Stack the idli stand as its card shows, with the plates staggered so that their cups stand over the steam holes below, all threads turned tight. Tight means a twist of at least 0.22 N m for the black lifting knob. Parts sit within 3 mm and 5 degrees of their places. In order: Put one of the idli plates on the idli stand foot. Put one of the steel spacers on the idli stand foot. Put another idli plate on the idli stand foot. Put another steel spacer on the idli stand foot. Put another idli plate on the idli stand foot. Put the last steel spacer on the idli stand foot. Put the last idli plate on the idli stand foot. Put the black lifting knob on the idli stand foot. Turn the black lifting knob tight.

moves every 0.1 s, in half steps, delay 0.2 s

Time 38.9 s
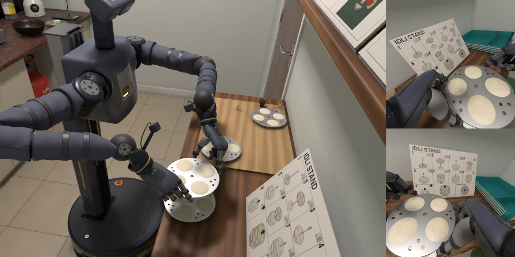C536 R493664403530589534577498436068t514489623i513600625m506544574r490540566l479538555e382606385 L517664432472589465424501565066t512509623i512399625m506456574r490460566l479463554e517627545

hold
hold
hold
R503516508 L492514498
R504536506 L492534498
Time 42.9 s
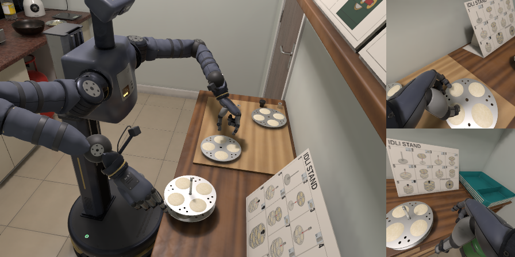C536 R477662393532591528567499426065t519491624i515598626m506544574r490540566l479538555e371589397 L544678506484592463409500540030t515485624i515422625m506456574r491460566l478461560e510630610

L533506599503488499500
L532506598503486499500
L531506600504486500500
L533504601504486500500e456484543
L533504601503486499500e455484540
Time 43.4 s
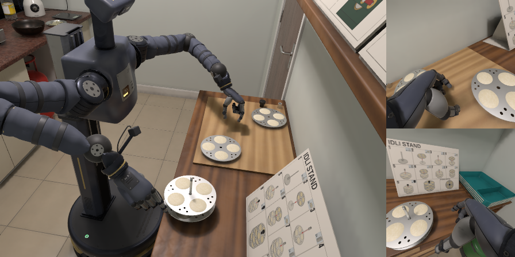C536 R477662393532591528567499426065t519491624i515598626m506544574r490540566l479538555e371589397 L553680532489593464404500529031t515485624i515422625m506456574r491460566l478461560e498628627

L533504599503488499500e458490535
L532506598503490499500e460492531
L533506601503492499500
L533506601503494499500
L530512588
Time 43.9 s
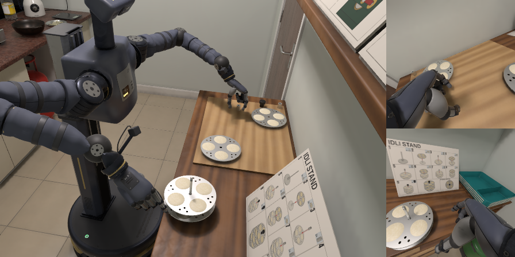C536 R477662393532591528567499426065t519491624i515598626m506544574r490540566l479538555e371589397 L562681559493594466402500518031t515485624i515422625m506456574r491460566l478461560e486625637

L524520572
L516526548
L509526527
L502520510
hold
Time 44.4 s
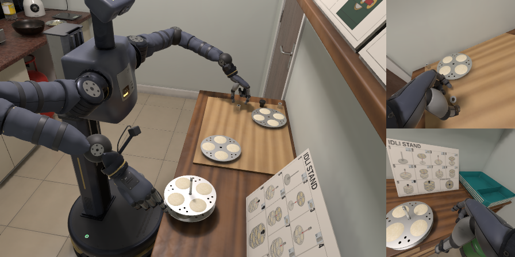C536 R477662393532591528567499426065t519491624i515598626m506544574r490540566l479538555e371589397 L568686578494594466401500516031t515485624i515422625m506456574r491460566l478461560e480625641

hold
hold
hold
L500512500t500495500i500505500
L499522502t500488500i500512500
L497526501t500488500i500512500
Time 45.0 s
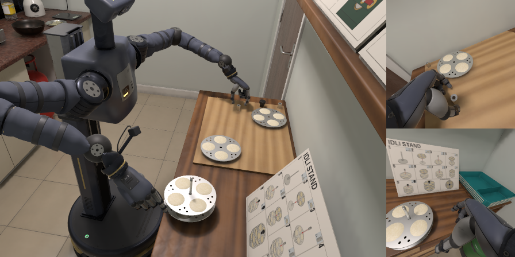C536 R477662393532591528567499426065t519491624i515598626m506544574r490540566l479538555e371589397 L568687579494594467401500516031t515485624i515422625m506456574r491460566l478461560e480626641

L500520500t500489500i500512500
L500510500t500490500i501508500
Lt500492500
Lt500499500
Lt501497498i501508498r499500499l501500499
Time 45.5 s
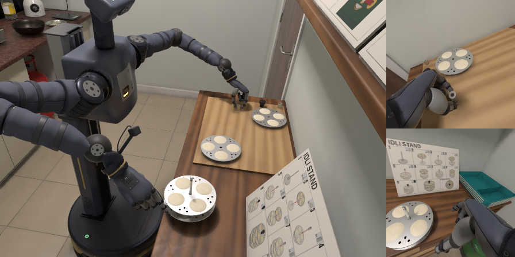C536 R477662393532591528567499426065t519491624i515598626m506544574r490540566l479538555e371589397 L568692579494594466401500516011t515472624i515436626m506456574r491460566l478461560e481627640

Lt501491496i502514495m500500497r500500497l501500497
L500498500t502484494i503518493
L499486497i502515494m500500497r500500497
L498470490t502483495m500500497r500500497l501500498
L487466467m500500497l501500498
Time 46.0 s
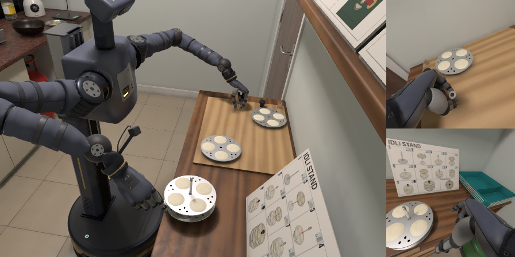C536 R477662393532591528567499426065t519491624i515598626m506544574r490540566l479538555e371589397 L568692579494594467401500516006t515470624i516440625m507456572r490460564l479461558e481627640

L477470442500502500500m500500497r500500497l500500498
L468474420500506500500m500500497r500500497l500500498e515490492
L464476406500508500500
L462478401500512500500t501484495i502515495m500500497r500499497l500499498
L462478401499514502500
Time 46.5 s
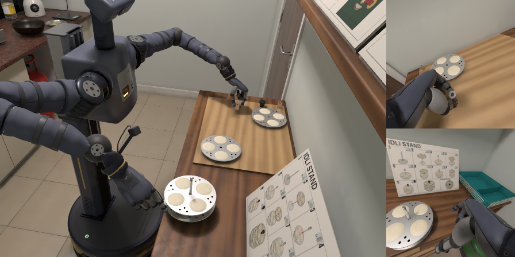C536 R477662393532591528567499426065t519491624i515598626m506544574r490540566l479538555e371589397 L564685568494594467402500518006t516469624i516440625m507456568r491460560l479461555e482626640

L462478401499514502500m500500497l500499498
L462478401500516500500
L462478401500516500500m500499498r499499499l500499499e546498461
L462478401500516500500e550494453
L464476402500516500500
